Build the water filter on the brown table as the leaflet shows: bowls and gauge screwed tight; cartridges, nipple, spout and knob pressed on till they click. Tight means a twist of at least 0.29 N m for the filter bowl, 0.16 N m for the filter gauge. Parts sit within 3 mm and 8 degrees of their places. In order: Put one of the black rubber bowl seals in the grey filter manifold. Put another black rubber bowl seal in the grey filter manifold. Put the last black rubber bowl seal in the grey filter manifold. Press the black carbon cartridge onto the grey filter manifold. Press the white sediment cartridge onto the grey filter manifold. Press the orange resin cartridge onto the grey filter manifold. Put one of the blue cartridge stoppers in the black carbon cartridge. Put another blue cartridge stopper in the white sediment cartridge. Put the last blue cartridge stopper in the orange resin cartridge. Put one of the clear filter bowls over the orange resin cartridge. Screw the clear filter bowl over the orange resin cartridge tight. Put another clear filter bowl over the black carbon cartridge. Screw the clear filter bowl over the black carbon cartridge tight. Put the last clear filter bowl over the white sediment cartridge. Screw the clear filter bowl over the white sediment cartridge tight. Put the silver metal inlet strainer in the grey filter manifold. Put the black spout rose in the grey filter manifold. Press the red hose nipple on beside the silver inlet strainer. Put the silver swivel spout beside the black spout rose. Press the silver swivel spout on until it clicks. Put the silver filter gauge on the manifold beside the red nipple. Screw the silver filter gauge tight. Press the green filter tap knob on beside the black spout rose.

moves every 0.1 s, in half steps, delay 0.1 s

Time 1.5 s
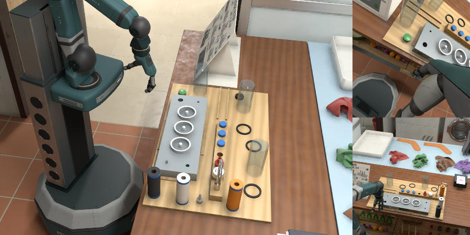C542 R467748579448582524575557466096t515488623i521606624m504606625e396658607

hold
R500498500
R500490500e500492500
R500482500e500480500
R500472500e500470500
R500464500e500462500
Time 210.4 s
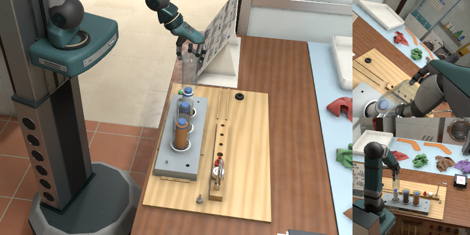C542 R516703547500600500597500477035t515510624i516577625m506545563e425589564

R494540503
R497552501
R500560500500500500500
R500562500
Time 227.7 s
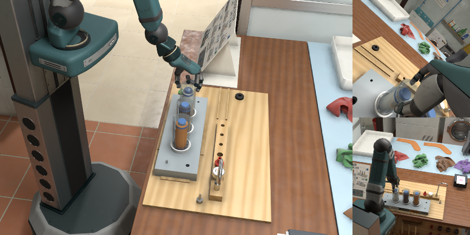C542 R515733547500600500598500478037t519511625i514581626m506544569e453600558

Rt487499500i513500500
Rt478504500i521495500
Rt477508499i522492500
Rt486510500i513491500
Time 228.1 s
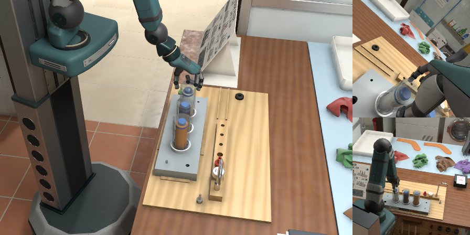C542 R515733547500600500598500478040t507508625i526582626m506544569e453600558

Rt499514501i502487499
Rt508518501i493483498
Rt511519500i490482497
Rt514513501i490485497
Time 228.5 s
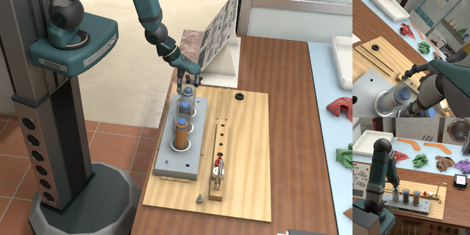C542 R515733547500600500598500478025t495519625i538572626m506544569e453600557

Rt514511500i489485496
Rt516511499i488486496
Rt516512499i488486496
Rt517513498i488485496
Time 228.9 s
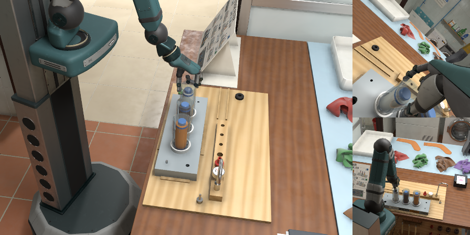C542 R515734547500600500598500478027t499517625i533574626m506544569e453600558

Rt517515497i489484496
Rt516517497i490483496
Rt514518497i492482497
Rt511519497i495481497
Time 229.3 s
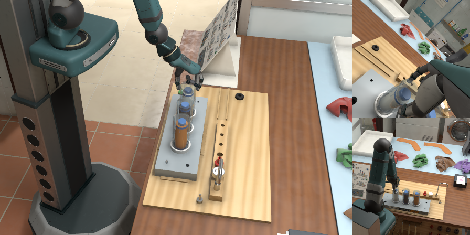C542 R515734547500600500598500478034t512513625i520579626m506544569e453600557

Rt504498500i496501500
Rt501495500i498503500
Rt498495500i501503500
Rt490497500i509501500
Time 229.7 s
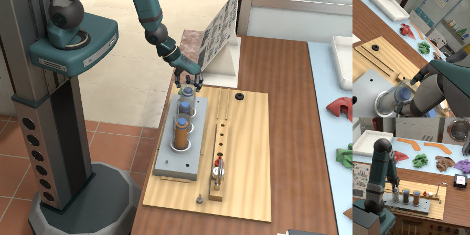C542 R515734547500600500598500478037t520511625i513581625m506544569e453600557

Rt481501500i519497500
Rt476507500i523493500
Rt482509499i517491500
Rt494512500i506489500
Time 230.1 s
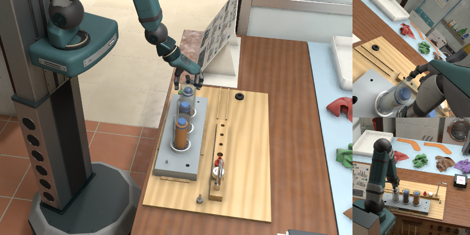C542 R515733547500600500598500478038t501509625i531580626m506544569e453600558

Rt505516500i496485498
Rt511519500i491482496
Rt514513501i491484497
R500500500i490485497
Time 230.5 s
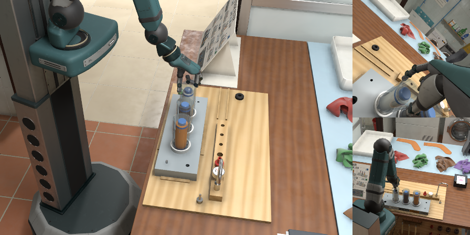C542 R515734547500600500598500478024t495520624i538572625m506544569e453600557

Rt515512500i489486497
Rt516512499i488486496
Rt517513498i487486496
Rt517514498i487485496
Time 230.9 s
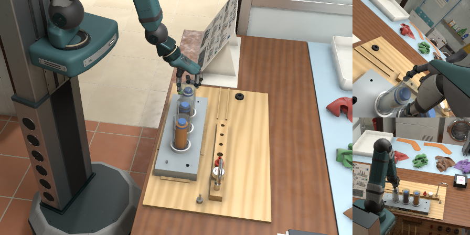C542 R515734547500600500598500478028t500516625i533574626m506544569e453600557

Rt517516497i489484496
Rt515518497i491482497
Rt512519497i494481497
Rt505499500i495500500
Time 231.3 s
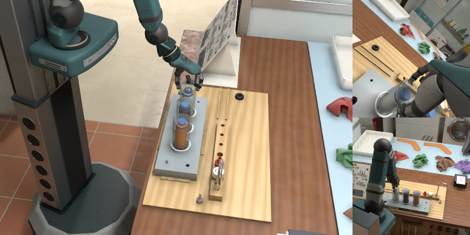C542 R515734547500600500598500478035t514512625i518579626m506544569e453600557

Rt501496500i498502500
Rt500495500i500503500
Rt494496500i506502500
Rt484500500i515499500
